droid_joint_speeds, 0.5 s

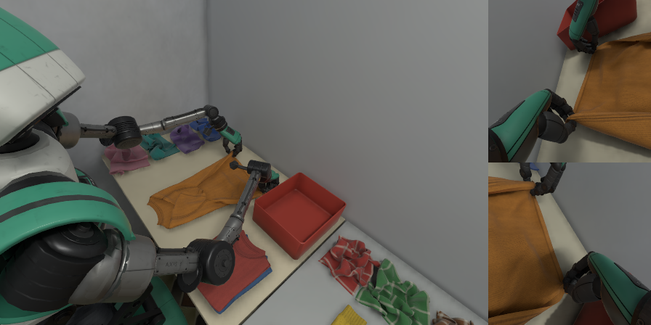R joints 51 13 -36 69 25 -63 2, 656 -89 17, 5 -10 -99, 90 43 0, 0, tips 15 44 123, 20 52 125, 4 53 125, -12 49 122, -28 51 109. L joints 62 16 -32 52 54 -68 -43, 677 147 50, 5 9 -99, -60 80 5, 0, tips 16 -42 122, 21 -58 125, 4 -57 125, -13 -53 122, -28 -55 109. Torso joints 239. Base. Camera 110 -499 707, 55 54 -63, 74 -67 8

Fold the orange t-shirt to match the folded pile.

[0.00, 0.00, 0.00, -0.01, 0.00, 0.01, 0.00, 1.00, -0.001, 0.002, 0.001, 0.000, -0.005, -0.001, 0.000, -0.003, 0.000, 0.000, -0.002, 0.000, 0.000, -0.002, 0.000, -0.09, -0.02, -0.19, 0.30, -0.36, 0.08, 0.30, 1.00, 0.001, -0.002, -0.001, 0.001, 0.002, 0.000, 0.000, 0.000, 0.000, 0.000, 0.000, 0.000, 0.000, 0.002, 0.000, 0.000, 0.000, 0.000, 0.000]
